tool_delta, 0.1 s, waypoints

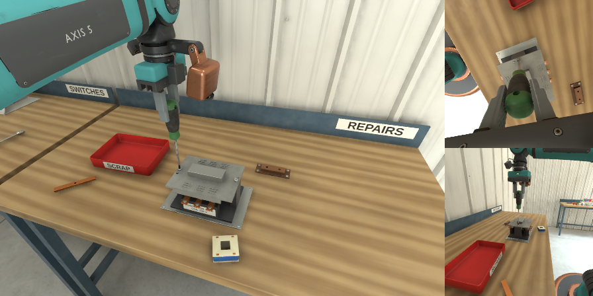R -126 250 484, 0 100 1, 43 0 90, 31. Base. Camera 515, -1 59 81, 100 2 0

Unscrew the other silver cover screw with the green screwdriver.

R499498502501500387492 B500499500
